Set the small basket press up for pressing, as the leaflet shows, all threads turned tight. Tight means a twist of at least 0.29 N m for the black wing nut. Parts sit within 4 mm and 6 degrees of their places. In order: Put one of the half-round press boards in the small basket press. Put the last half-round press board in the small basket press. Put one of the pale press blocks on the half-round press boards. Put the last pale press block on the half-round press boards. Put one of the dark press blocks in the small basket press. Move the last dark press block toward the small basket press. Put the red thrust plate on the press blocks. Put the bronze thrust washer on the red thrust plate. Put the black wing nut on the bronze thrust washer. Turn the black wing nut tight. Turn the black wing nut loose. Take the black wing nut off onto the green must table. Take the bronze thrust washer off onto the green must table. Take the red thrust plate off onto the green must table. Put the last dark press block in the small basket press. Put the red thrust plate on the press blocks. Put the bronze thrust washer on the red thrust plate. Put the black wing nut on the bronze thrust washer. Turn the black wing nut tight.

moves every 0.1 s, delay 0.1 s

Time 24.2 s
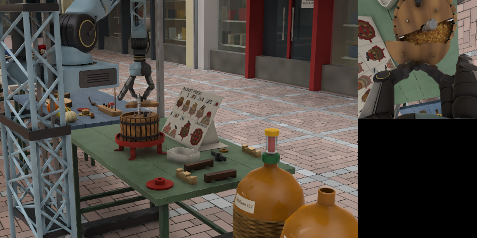C514 R448615846500600500404500472011t500481675i530606671m500515676r470606671e453463767

R487508483500482501500
R493506488500488500500
R496502494
hold
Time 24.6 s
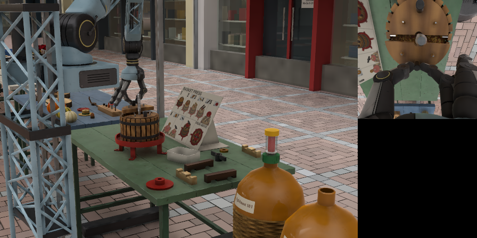C514 R442619840500600500414500450011t500481675i530606671m500515676r470606671e454462766

hold
hold
hold
hold
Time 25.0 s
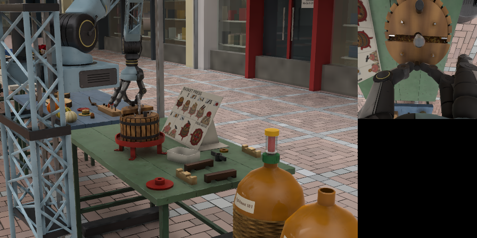C514 R442619840500600500413500450011t500481675i530606671m500515676r470606671e454462766

R502504496
R503509494
R502511495
R501511497
R500510498
